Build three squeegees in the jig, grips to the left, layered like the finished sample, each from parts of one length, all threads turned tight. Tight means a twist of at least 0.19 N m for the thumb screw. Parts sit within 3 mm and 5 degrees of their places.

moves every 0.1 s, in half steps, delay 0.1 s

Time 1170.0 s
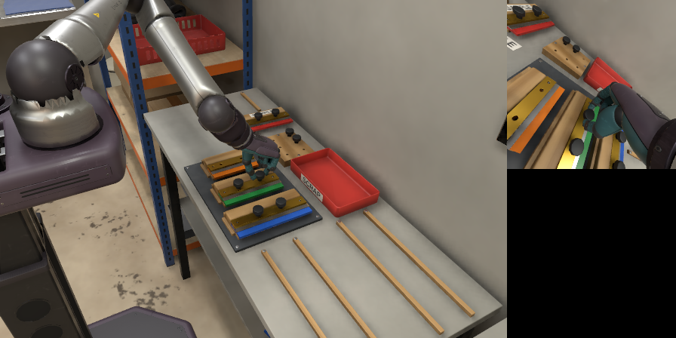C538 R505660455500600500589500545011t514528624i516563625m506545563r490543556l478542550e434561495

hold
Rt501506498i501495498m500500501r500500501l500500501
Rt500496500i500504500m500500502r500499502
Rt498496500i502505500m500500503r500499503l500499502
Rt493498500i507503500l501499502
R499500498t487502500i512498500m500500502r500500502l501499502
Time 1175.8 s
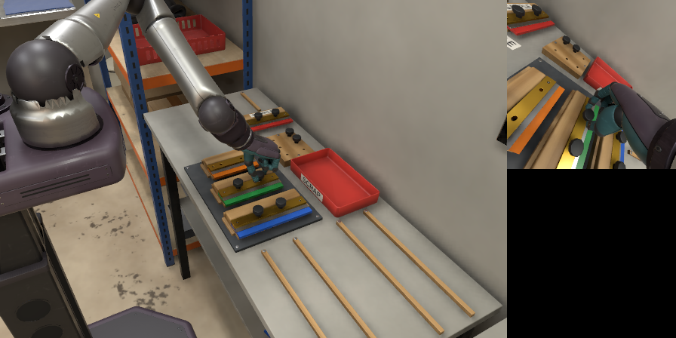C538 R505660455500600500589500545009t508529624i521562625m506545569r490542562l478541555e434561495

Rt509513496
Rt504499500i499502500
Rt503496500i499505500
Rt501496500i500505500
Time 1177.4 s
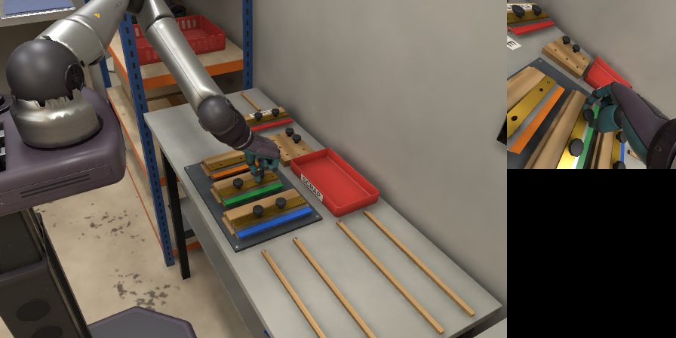C538 R505660455500600500589500545003t502534624i528558625m506545569r490542562l478541555e434561495

Rt513509497i493491496
Rt512511497i494490496
Rt512512496i496489496
Ri497489496
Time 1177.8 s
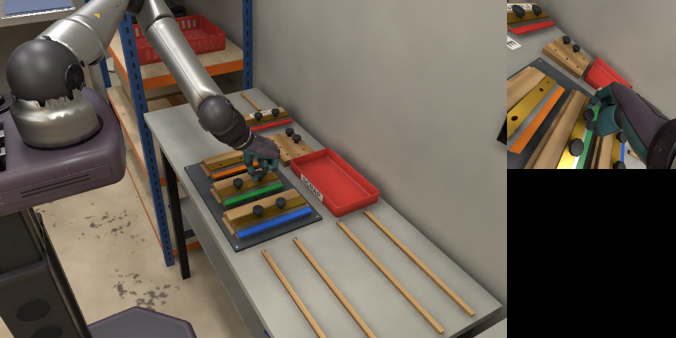C538 R505660455500600500589500545010t509529625i520562625m506545569r490542562l478541555e434561495

Rt504500500i497501500
Rt503497500i498504500
Rt502496500i499505500
Rt498497499i503504499
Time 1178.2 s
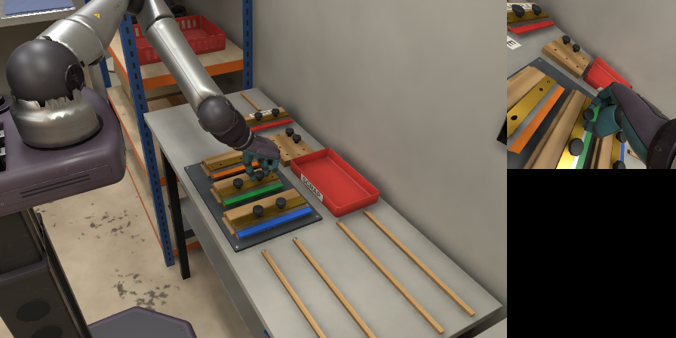C538 R505660455500600500589500545013t514526625i515565625m506545569r490542562l478541555e434561495

Rt490500500i509500500
Rt484505500i514495500
Rt485508500i514492500
Rt492509499i507492499
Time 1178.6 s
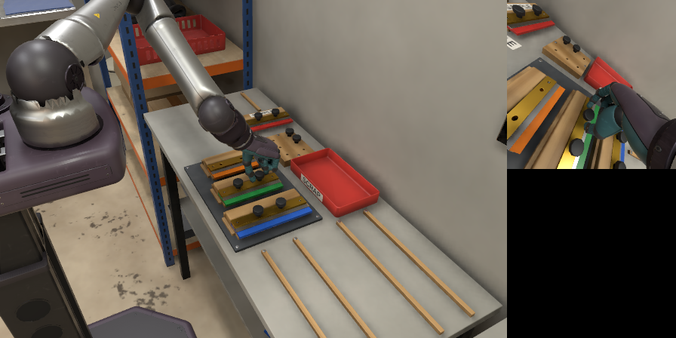C538 R505660455500600500589500545016t506525625i524566625m506545569r490542562l478541555e434561495

Rt502511499i499490498
Rt509512499i493488497
Rt511512499i493488497
Rt511507500i495492498
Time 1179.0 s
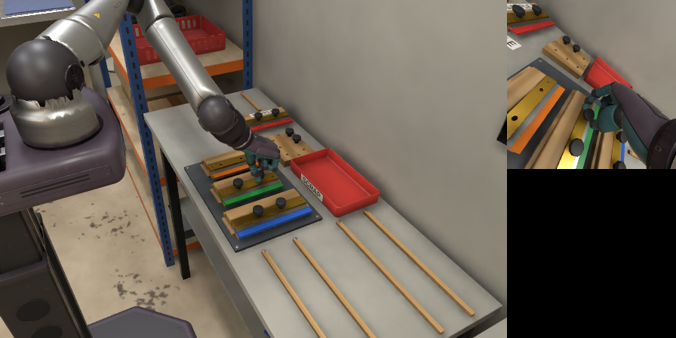C538 R505660455500600500589500545001t500535624i529557624m506545569r490542562l478541555e434561495

Rt511506499i495492497
Rt512507498i494493496
Rt512507498i493492496
Rt513508497i493492496
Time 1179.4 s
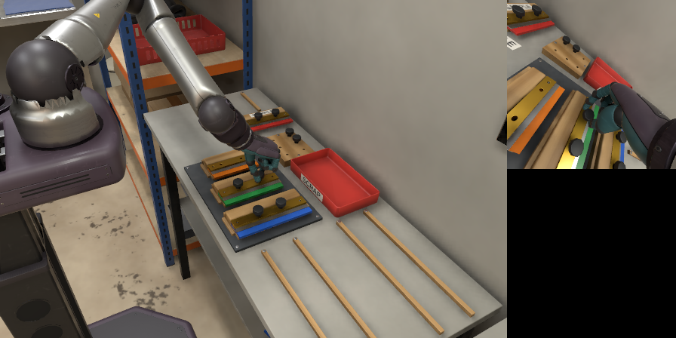C538 R505660455500600500589500545004t503533624i527558625m506545569r490542562l478541555e434561495

Rt513510497i493491496
Rt513511497
Rt511513496i496489496
hold
